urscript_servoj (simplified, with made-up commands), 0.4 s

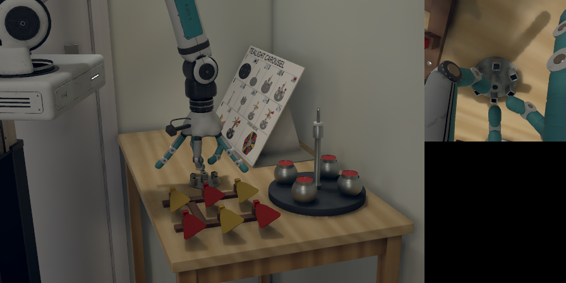R joints -35 42 123 0 15 -51, 396 237 826, 0 0 -100, 7 100 0, 30, tips 0 -23 133, 109 -35 133, 13 18 133, -14 18 133, -112 -36 130. Torso joints 758. Base. Camera 655 -1158 1357, -16 94 -31, 99 16 -3
servoj([-0.6115, 0.7413, 2.1389, 0.0059, 0.2581, -0.8985])
rq_move(207)
set_thumb([0.000, -0.023, 0.133])
set_index([0.109, -0.035, 0.133])
set_middle([0.013, 0.018, 0.133])
set_ring([-0.014, 0.018, 0.133])
set_little([-0.112, -0.036, 0.130])
set_torso([0.758])
set_base([0.000, 0.000, 0.0000])

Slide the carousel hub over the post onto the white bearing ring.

servoj([-0.6117, 0.8100, 2.1103, 0.0087, 0.2182, -0.9007])
rq_move(212)
set_thumb([0.000, -0.021, 0.132])
set_index([0.113, -0.037, 0.129])
set_middle([0.012, 0.017, 0.132])
set_ring([-0.012, 0.017, 0.132])
set_little([-0.113, -0.037, 0.129])
